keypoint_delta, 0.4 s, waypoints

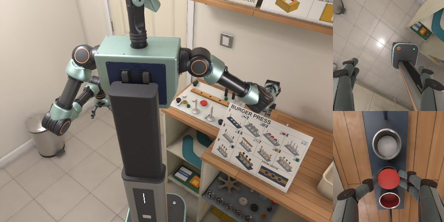R 540 1138 1195, 1 100 0, 62 -1 78, 43, tips 0 -31 146, 12 29 147, -12 30 147. L -383 1076 1182, 0 100 0, 99 0 -12, 126, tips 0 75 145, 12 -74 147, -12 -74 147. Base. Camera 1203, -2 66 75, 100 3 0

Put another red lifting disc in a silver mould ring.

R500501499496499494506499507t500495500i500505500m500504500 L500500500500500500500500500 B500500500
